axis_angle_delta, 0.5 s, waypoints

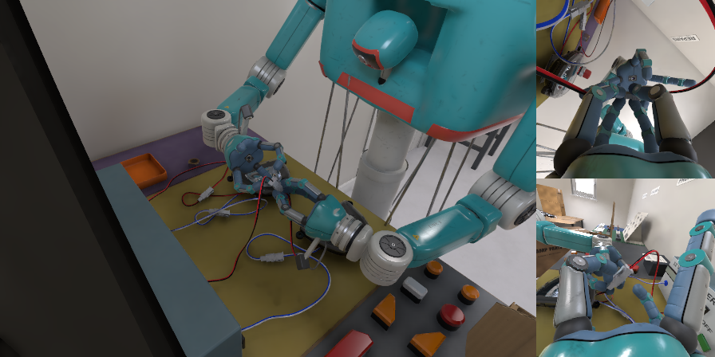R 389 53 1041, -10 99 0, 82 8 -56, 33, tips 0 -23 111, 96 0 109, 0 23 111, -96 0 109. L 366 67 1007, 36 -93 9, 91 37 17, 11, tips 0 15 124, 9 0 121, 0 -9 121, -15 0 123. Base. Camera 620 440 1403, -39 -67 -63, -88 48 3

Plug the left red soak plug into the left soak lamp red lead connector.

right position: 0.8 -4.2 0.4; rotation: -0.98 0.21 0.05 16.2; gripper: 3.4; thumb: 0.0 0.0 0.0; index: 0.0 0.0 0.0; middle: 0.0 0.0 0.0; ring: 0.1 0.0 0.0
left position: 1.9 2.0 -2.3; rotation: 0.90 -0.44 -0.06 21.1; gripper: 0.0; thumb: 0.0 -0.9 -0.4; index: -0.6 0.0 -0.3; middle: 0.0 0.6 -0.3; ring: 1.2 0.0 -0.6
base: -0.1 0.0 0.0
